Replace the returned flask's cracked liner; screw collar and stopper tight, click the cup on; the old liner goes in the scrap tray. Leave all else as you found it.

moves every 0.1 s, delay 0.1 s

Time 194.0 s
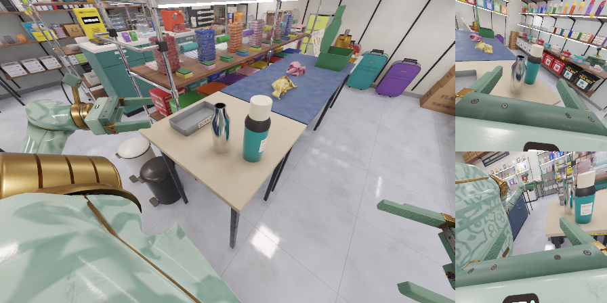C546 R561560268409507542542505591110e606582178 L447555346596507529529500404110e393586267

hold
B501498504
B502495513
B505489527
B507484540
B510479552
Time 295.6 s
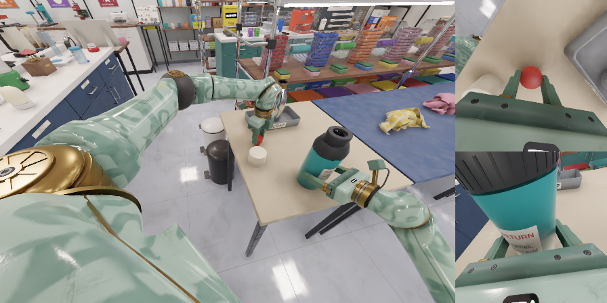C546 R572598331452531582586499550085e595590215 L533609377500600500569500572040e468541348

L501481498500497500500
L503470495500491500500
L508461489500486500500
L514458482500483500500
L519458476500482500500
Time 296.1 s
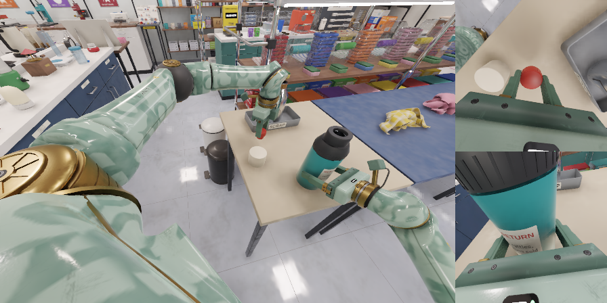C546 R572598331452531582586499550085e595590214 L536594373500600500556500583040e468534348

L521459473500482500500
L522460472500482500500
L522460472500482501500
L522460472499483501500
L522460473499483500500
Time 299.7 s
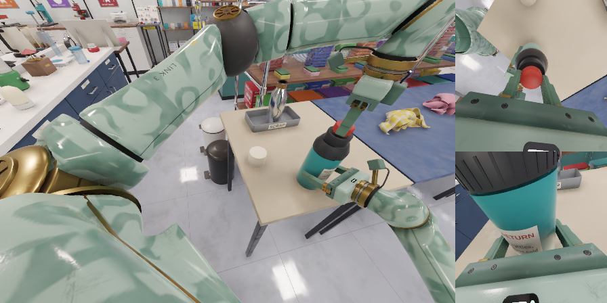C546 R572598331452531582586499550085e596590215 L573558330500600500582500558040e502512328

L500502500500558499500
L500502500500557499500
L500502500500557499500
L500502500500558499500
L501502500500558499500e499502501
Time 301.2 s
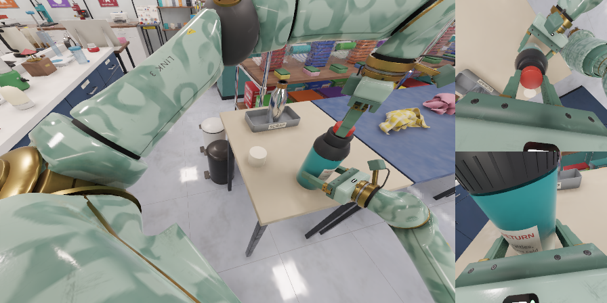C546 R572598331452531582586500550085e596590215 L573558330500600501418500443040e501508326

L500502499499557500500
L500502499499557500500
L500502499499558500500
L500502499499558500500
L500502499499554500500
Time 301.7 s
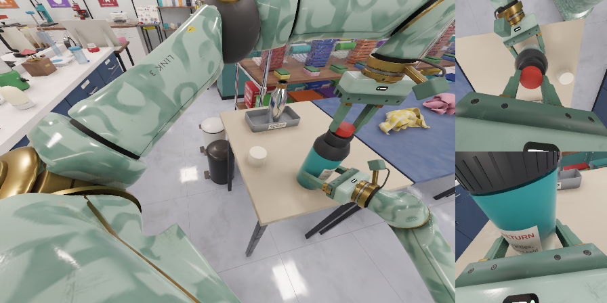C546 R572598331452531582586499550085e595590215 L573558330500600500405500531040e501507326

L499502499500535500500
L500502499500514500500
hold
hold
L500499500
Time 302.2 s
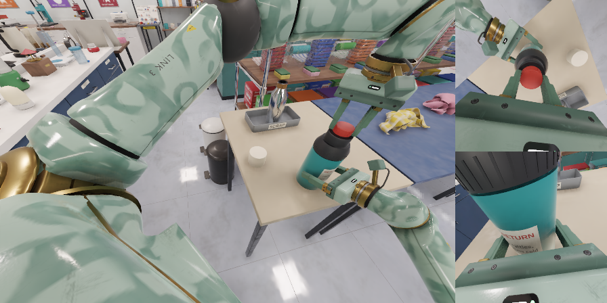C546 R572598331452531582586499550085e595590215 L573558330500600500419500558040e501507325

hold
hold
hold
L499500499500500500514
hold
hold
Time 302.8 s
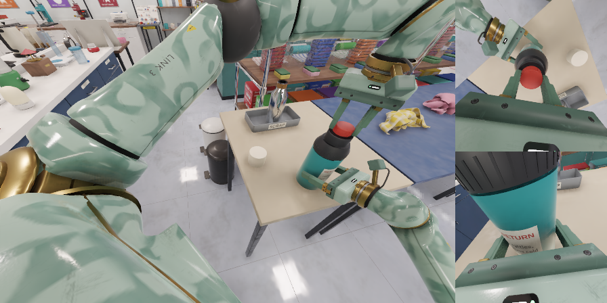C546 R572598331452531582586499550085e595590215 L573558330500600500419500558054e501507325

hold
L500499500500499500500
L499500499500482500500
L499501499500460500500
L499501499500446500500
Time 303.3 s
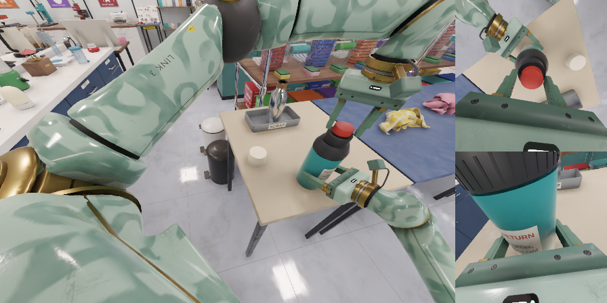C546 R572598331452531582586499550085e595590215 L573559330500600500403500525054e501507326

L500500499500443500500
L500499499500443500500
L499498499500442500500
L499499500500442501500
L499499500500443501500
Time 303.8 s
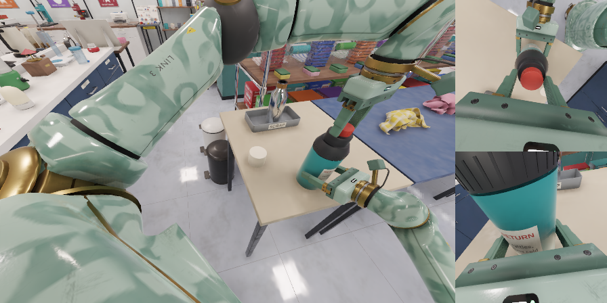C546 R572598331452531582586499550085e595590215 L573559330500600500422500437054e501508326

L500499499501443500500
L500499499501443500500
L499499499500442500500
L499499499500442500500
L499498499500443500500
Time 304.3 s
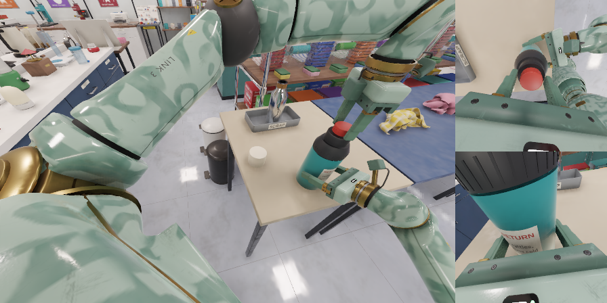C546 R572598331452531582586499550085e595590215 L573558330500600500514500401054e501508326

L500498500500443500500
L500499500500443501500
L500499499500443501500
L499499499501443500500e501505502
L499499499501442500500
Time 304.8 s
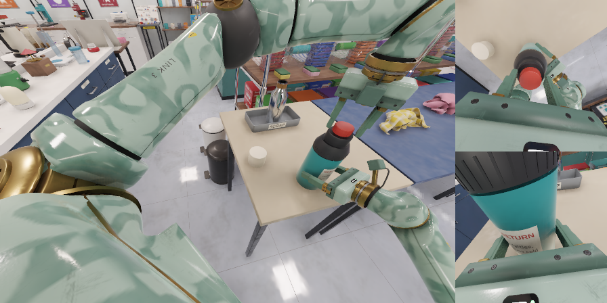C546 R572598331452531582586499550085e595590215 L573558330500600500595500470054e501510327

L499499499500442500500
L500499499500444500500
L499499500500462500500
L499499500500483500500
hold
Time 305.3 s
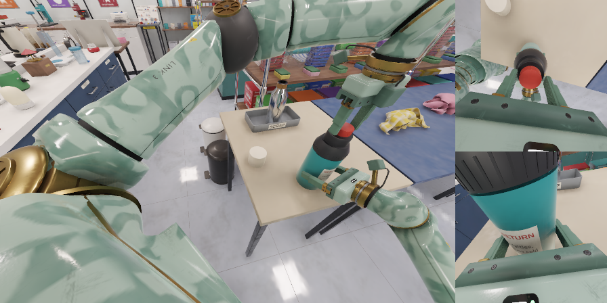C546 R572598331452531582586499550085e595590215 L573558330500600500594500535054e501511328

L500499499500500500460
L500500499500501500460
L499500499500500500460
L499500500500500500490
L500500500500502500490
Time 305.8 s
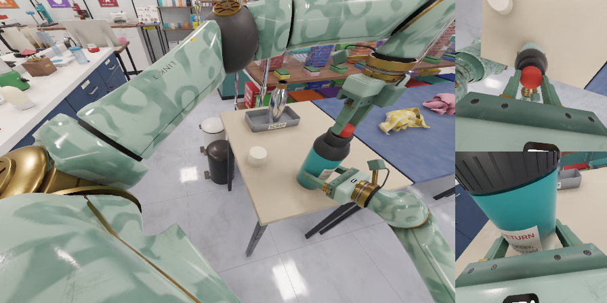C546 R572598331452531582586499550085e595590215 L573558330500600500594500535040e501511328

L500500500500518500490
L500500500500538500500
L500500500500550500500
L500500499501553499500
L500500499501553499500
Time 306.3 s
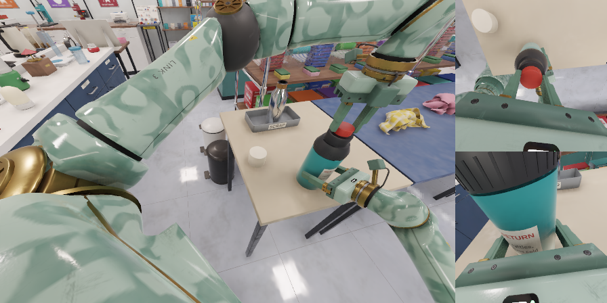C546 R572598331452531582587500550085e595590215 L573558330500600500596500472040e501510327

L499500500500553499500
L500500500500554499500
L500500500500554499500
L500500500500553499500
L500500500500553499500
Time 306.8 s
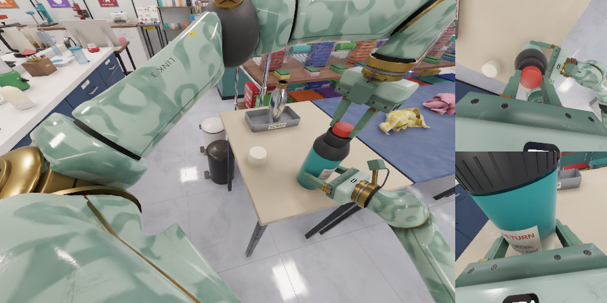C546 R572598332452531582586499550085e595590215 L573558330499600500532500405040e501509326

L500500499500554499500
L500500499500554499500
L500500500500553499500
L500500500499553499500
L500500500499553499500
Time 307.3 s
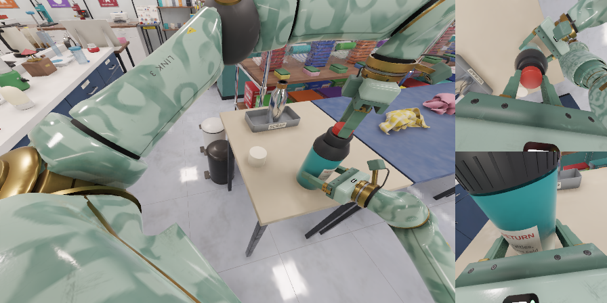C546 R572598331452531582586499550085e595590215 L573558330500600500441500419040e501507326

L500500499499554499500
L500500499500554500500
L500500499500553500500
L500500500499547500500
L500500500499539500500
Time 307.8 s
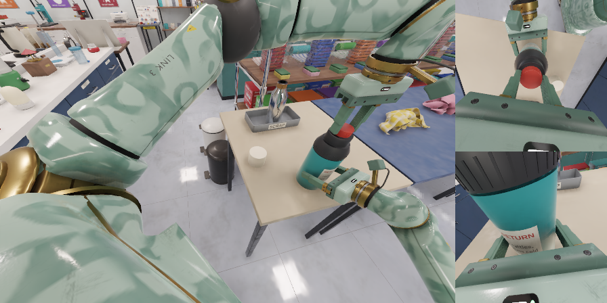C546 R572598331452531582587499550085e595590215 L573558330500600500400500499040e501507325

L500500499500529499500
L500500499500522499500
L500500500500513500500
L500500500
hold
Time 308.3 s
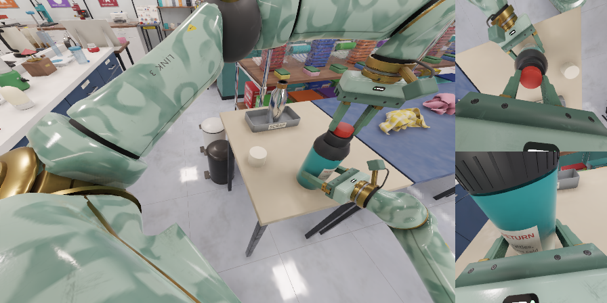C546 R572598332454531583588499548085e595590214 L573559330500600500404500529040e501507325

hold
L499500499499503500524
hold
L500500499500503500500
hold
L499497499
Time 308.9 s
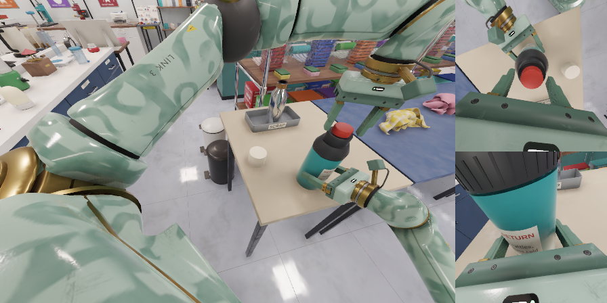C546 R572598331452531582586499551085e595590215 L573559330500600500405500531064e501507325

L499494499
L499489500
L500484500
L497480500500495497506
L489477503499481491500
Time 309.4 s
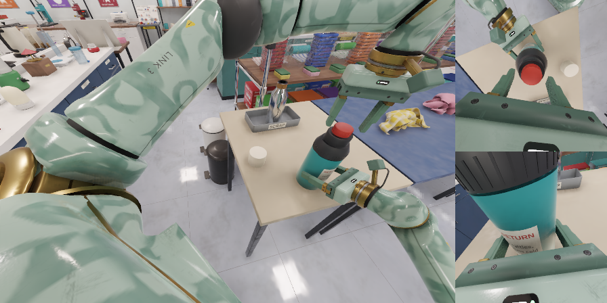C546 R572598331452531582586499550085e595590215 L573554330500600500405500531064e500504324

L478483507498469486512
L465498511496464484500e437508541
R499499500 L458513513495464483504e429521542
L456521514493465483500
L457525512491467484504
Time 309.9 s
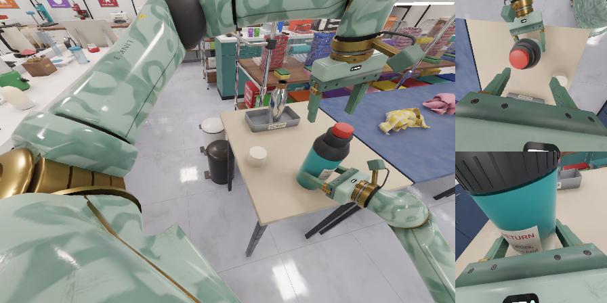C546 R572598331452531582586499550085e596590214 L558552335526596502406526476080e469509342

L459528511489468484500
L461532511487469484503
L464535511485470484500
L467538510483471484500
L469539509481472483500
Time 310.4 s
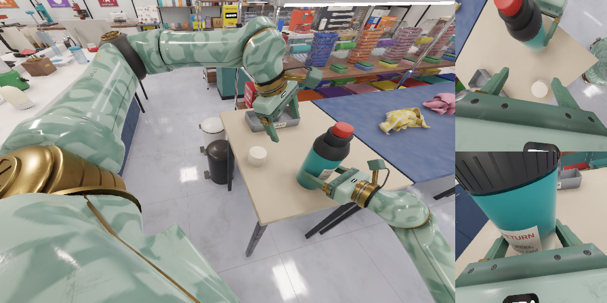C546 R572598331452531582586499550085e596590214 L538568341552585504445538426087e435529346

L470540509481473483503
L471540509481473483500
L472540510481474483500
L472538510482475483500
L475532509484478485500
